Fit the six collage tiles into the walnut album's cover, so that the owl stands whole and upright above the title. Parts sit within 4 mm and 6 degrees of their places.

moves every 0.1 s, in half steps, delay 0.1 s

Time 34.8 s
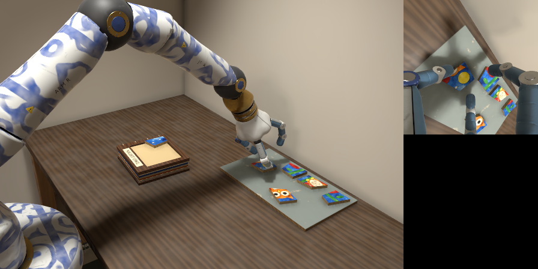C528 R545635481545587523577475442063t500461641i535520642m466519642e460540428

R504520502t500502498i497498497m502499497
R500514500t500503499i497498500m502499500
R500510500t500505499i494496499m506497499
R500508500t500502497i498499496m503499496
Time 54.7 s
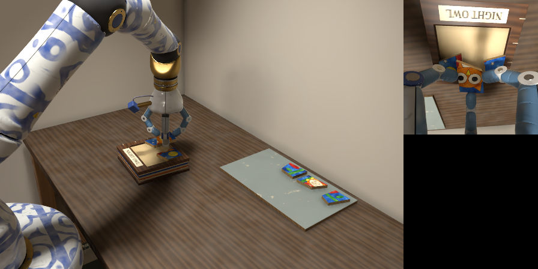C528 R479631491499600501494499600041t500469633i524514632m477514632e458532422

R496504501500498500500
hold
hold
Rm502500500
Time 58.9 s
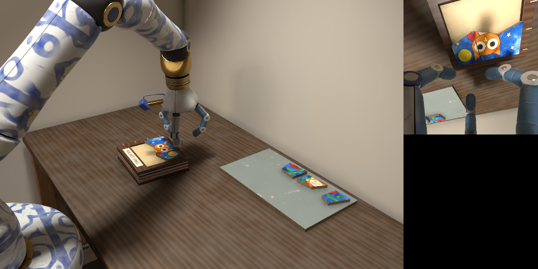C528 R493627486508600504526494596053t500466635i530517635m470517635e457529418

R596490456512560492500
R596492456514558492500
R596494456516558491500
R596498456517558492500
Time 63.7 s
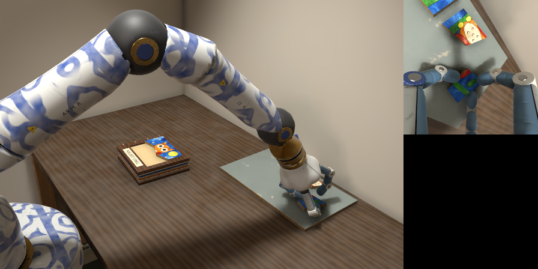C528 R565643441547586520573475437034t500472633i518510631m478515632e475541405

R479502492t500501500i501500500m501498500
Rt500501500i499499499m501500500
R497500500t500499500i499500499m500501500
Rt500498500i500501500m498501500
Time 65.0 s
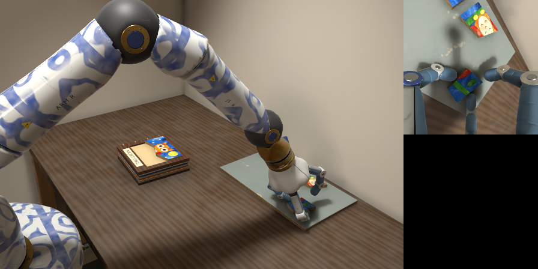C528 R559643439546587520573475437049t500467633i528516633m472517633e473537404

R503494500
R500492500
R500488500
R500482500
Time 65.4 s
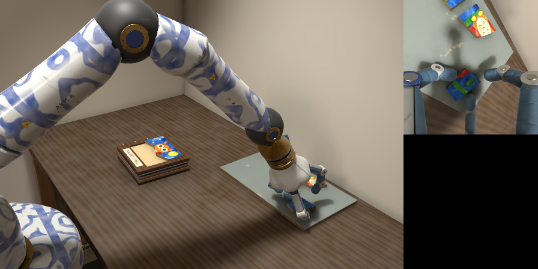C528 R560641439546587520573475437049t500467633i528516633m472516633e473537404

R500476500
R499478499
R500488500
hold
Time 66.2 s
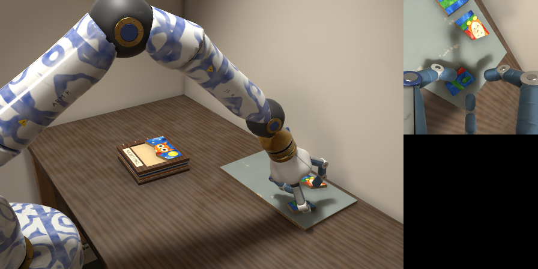C528 R559637439544588518574477437049t500467633i528516633m472516633e472535403

R499496501484498532500
R499498501482496542500
R497502500482496545500
R497504497482498542500
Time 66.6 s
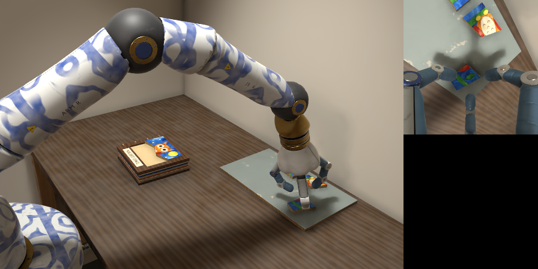C528 R558637439518598508580490441049t500467633i528516633m472516633e478545406

R496506498486498532500
R497506500491498522500
hold
R500502500498500504500
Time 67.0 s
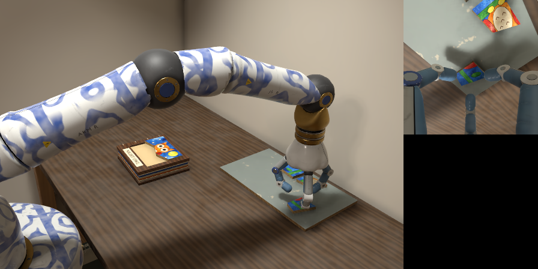C528 R557637439501600500581500442049t500467633i528516633m472516633e483557409

hold
hold
R500508500
R500516500500498500500
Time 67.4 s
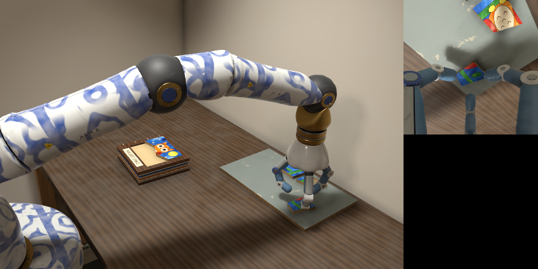C528 R557638439500600500581500442049t500467633i528516633m472516633e484560409

R501524501
R501528501t500503499i498499499m503499499
R500524500t500502500
R499512499t500504499i495498498m505498498
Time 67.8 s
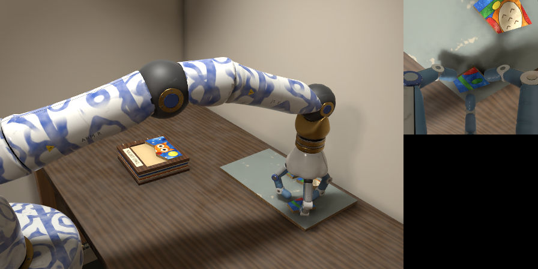C528 R558643439500600500582500442047t500469633i527516633m473515633e485562409

R500504500t500499501i499500500m501500500
Rt500500499i497498499m502499499
Rt500499500i501500501m499500501
Ri499499500m501499500
Rt500502500i496498499m504498499
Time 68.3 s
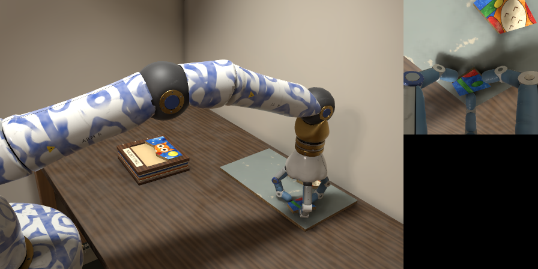C528 R558644439500600500582500442042t500469633i524514632m475514632e485563409

Rt500503500i499500500m501499500
Rt500502499i498499499m503498499
Rt500503500i499499501m501499501
Rt500505500i497498501m503498501
Rt500501500i500500501m500500501
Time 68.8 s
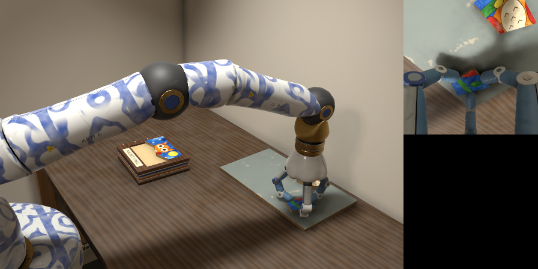C528 R558644439500600500582500442037t500472632i522513632m478513632e485563409

Rt500502498i497498498m503498498
Rt500504497i495497496m505497496
R499496499
R499490499m505497497
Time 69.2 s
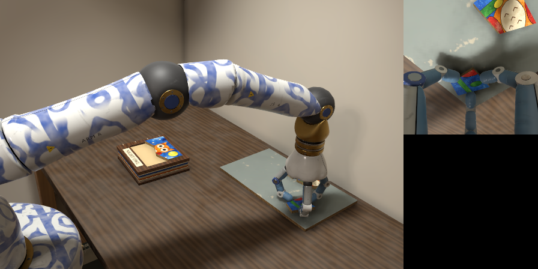C528 R558644439500600500582500442036t500472632i522512632m478513632e485563409

R500480500i496498498
R501474501
R500482500
hold
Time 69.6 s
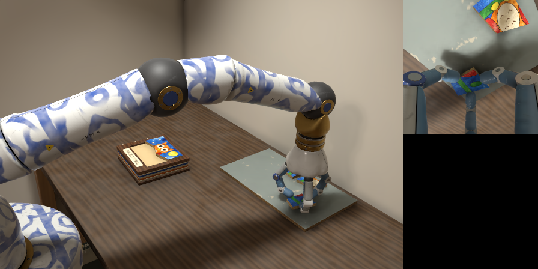C528 R558640439500600500582500442036t500472632i521512632m478513632e484561409

hold
hold
R489484505
R476468512500498500500
R456456520500494500500
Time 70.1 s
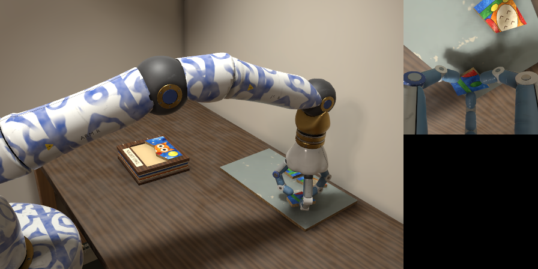C528 R557639439500600500582500442036t500472632i521512632m478513632e484559409

R438452528500492500500
R418454536500492500500
R407460541500492500500
R403468543500492500500e443430501
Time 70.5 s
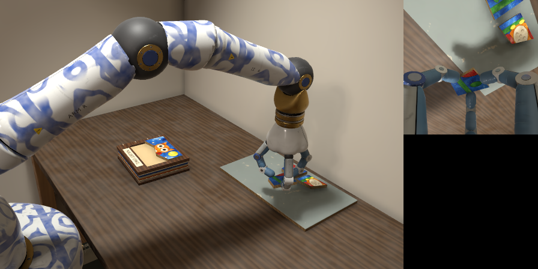C528 R544629445501600501584500447036t500472632i521512632m478513632e475543410

R400474545501490501500
R397482545501490501500
R397488545501490501500
R397494545500490503500
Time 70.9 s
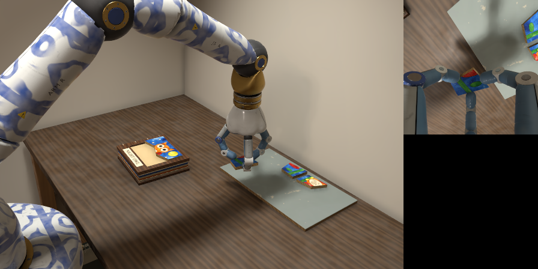C528 R523624454502600501588499452036t500472632i521512632m478513632e462529411

R397498545500492503500i496499498m505495497
R398502547500492500500
R397506545500490500500
R398514544501490501500
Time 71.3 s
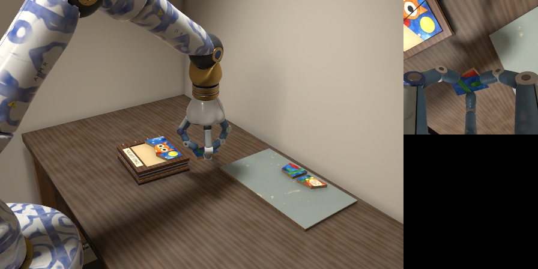C528 R501624464502600502591499458036t500472632i521513631m478513632e451522413

R400522543501490501500
R414526537500492500500
R430528531500494500500
R451528521501494501500
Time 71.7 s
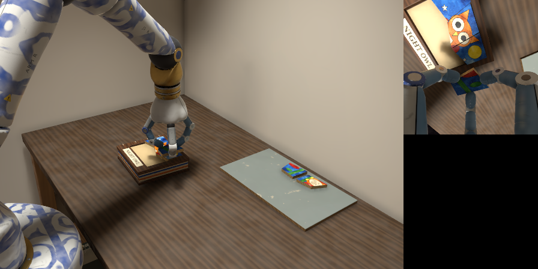C528 R481628473502600502594499465036t500472632i521513631m477513632e443519417

R469522513
R486512505
hold
Ri497499499
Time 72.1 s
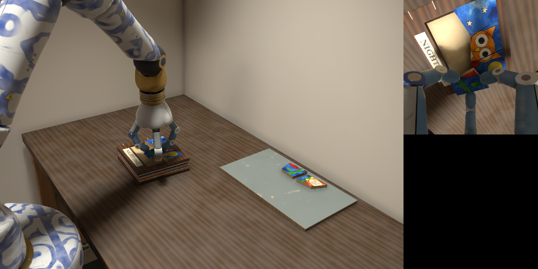C528 R473633476502600503594499467036t500472632i521513631m477513632e441520420

hold
hold
R496502501496500501500
R494506503493498501500
R496510501
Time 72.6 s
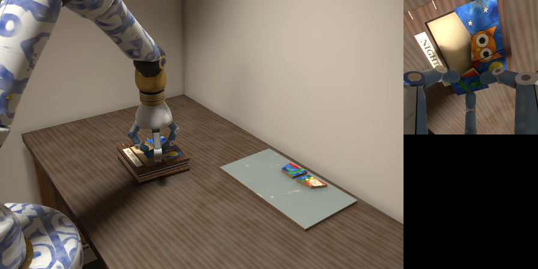C528 R473633476501600502594499467036t500472632i521513632m477513632e441520420

R499514499
R499514499
R500512500
R500510500
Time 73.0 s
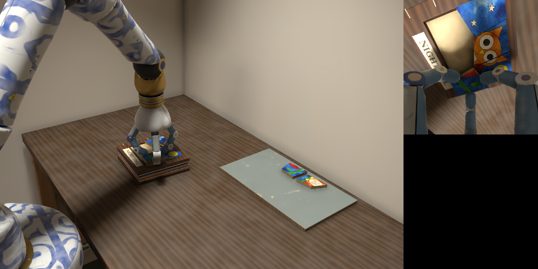C528 R472636476501600500595499468036t500472632i521513632m477513632e442522422

R501506499
R500504500
Ri498499499
hold
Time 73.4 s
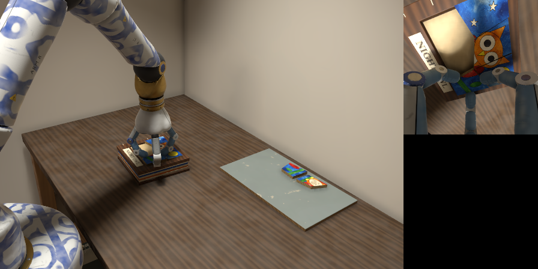C528 R473637476501600500595499468036t500472632i521513631m477513632e442523423

hold
R500500497
R500498497t500503499i499499500m504497497
Rt500501500i499500500m501499499
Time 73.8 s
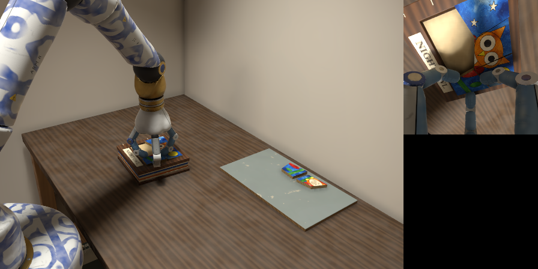C528 R473637476501600500595499468036t500472632i521513631m477513632e442522423

Rt500499500i500501500m499500500
Rt500498500i501501500
R501500499t500497500i502501500m498501501
Rt500497500i503501500m497502500
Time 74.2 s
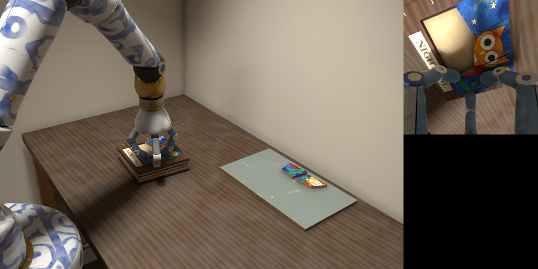C528 R473637476501600500595499468037t500472633i521513632m477513632e442522423

Ri503501500
Ri503502500m498501500
hold
hold
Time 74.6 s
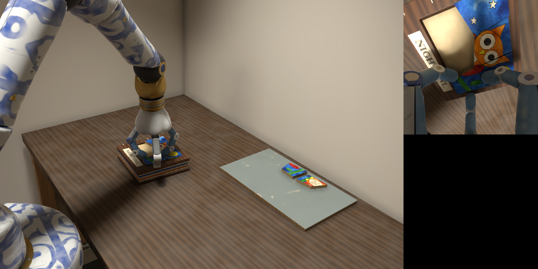C528 R473637476501600500595499468043t500469633i524514631m474515632e442522423

R500498500
hold
R500498500t500501500i500500501
R500494500i501500501
R500488500
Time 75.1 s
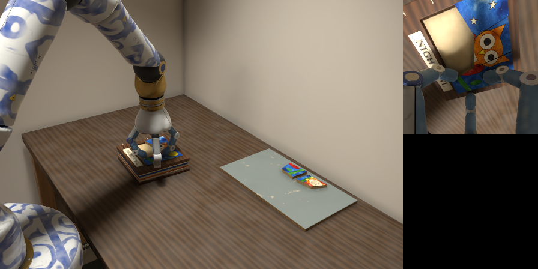C528 R473637476501600500595499468044t500469633i525515632m474515632e442522423

R500480500
R500476500
R500482500
hold
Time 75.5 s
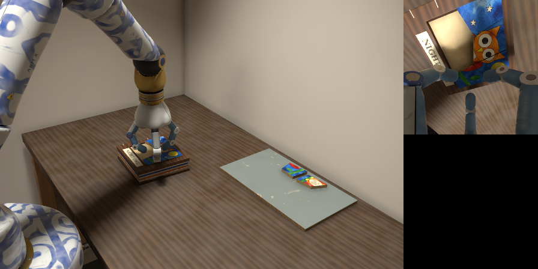C528 R473633476501600500595499468044t500470633i526515632m474515632e441521421

hold
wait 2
R513490499501500499500t500497502i504502503m496503503
R531480498504502496500t500494506i509505509m491505509
R554474499506502492500t500490511i508504510m492505510
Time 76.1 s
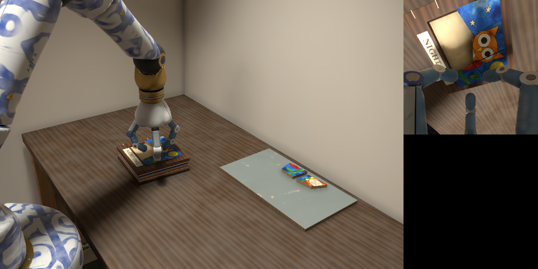C528 R474632476502600500595499468045t500469633i527516633m473515633e441520420

R574474499509500489500i506503508m494504508
R591476500510500488500t500493506e527504482
R598480498510502488500t500498501
R603486499512502486500t500498500
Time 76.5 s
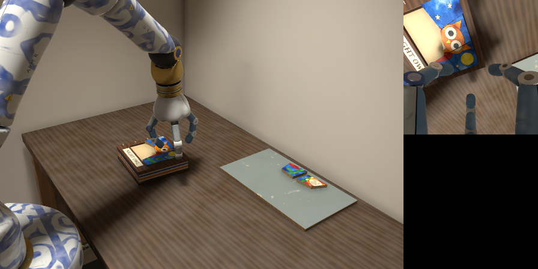C528 R488626476508599506594494467066t500459644i535520643m464521643e444520417

R603490499512502486500t500502498
R605494497512502486500t500501500
R602498497512502486500t500501500
R602500497512502486500
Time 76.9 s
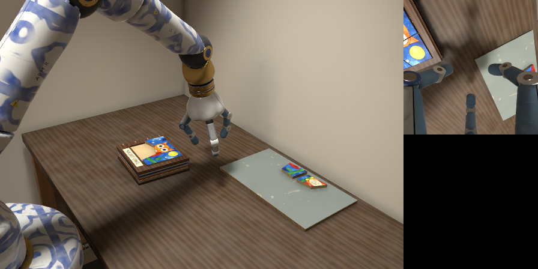C528 R511624476517598514593488465066t500459643i535520644m464521644e452524416

R602502497512502486500
R603508499512502486500
R603512499513502485500
R600516498513502485500
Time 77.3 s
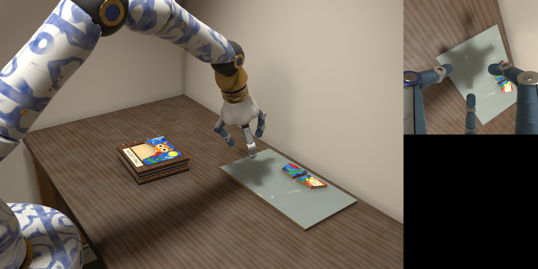C528 R533625476526594521591483463066t500459644i535520644m464521644e461531415

R599518497513502485500
R586524498512502486500
R571528499509502489500
R550526500507500490500
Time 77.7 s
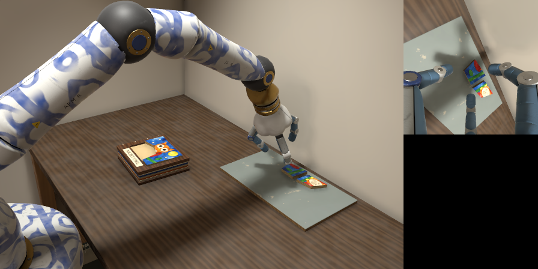C528 R554629475535589528589478460066t500459644i535520644m464521644e471542414

R531520501504500493500
R514510500
hold
R500500500501500499500
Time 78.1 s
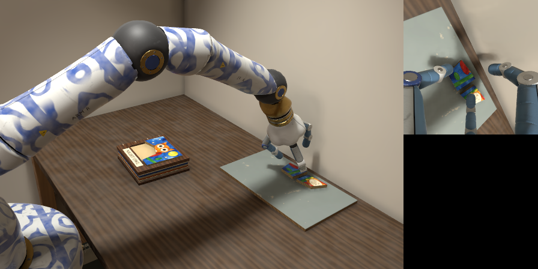C528 R561633475539587530588475460066t500459644i535520644m464521644e476548414

hold
hold
R503514509
R505526514
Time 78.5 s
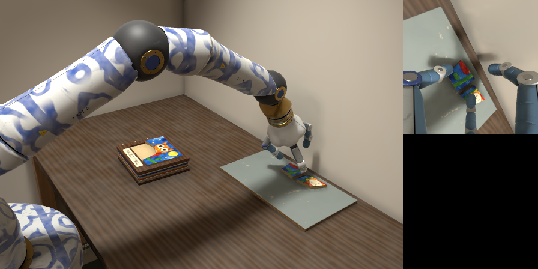C528 R561633475539587531588475459066t500459644i535520644m464521644e476548414

R504528513
R500518506t500502497i499499497m502499497
R499510501t500502499i497498499m503498499
R500508500t500501498i499500498m501499498
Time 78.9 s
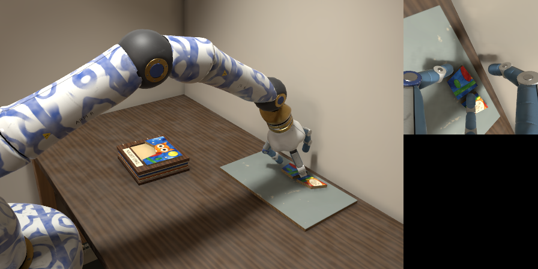C528 R562638478539587531588475459065t500460643i535520643m465521643e477552416

R500508500t500501499i499500500m501499500
R500508500t500505498i495498499m505497499
R500508500t500506498i493496498m506496498
R501508499
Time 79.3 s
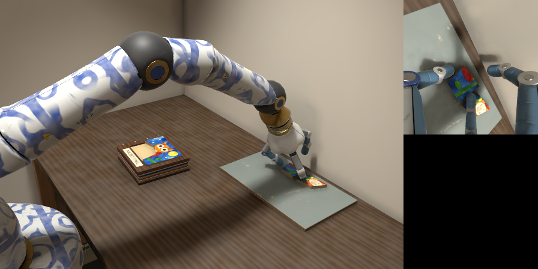C528 R562640478539587531588475459057t500464641i531518642m469519641e477553416

Rt500502499i497498499m502498499
R501502499
Ri500500499
Rt500502499m501498499
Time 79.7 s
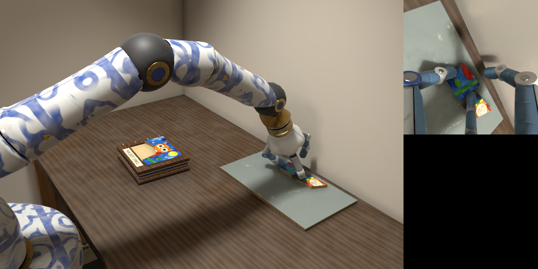C528 R562641477539587531588475459050t500465640i527516640m472517640e477553416

R499502499t500502498
R487502493t500503498i500500499m501498498
R473500487
R457498478i499499499m500497499
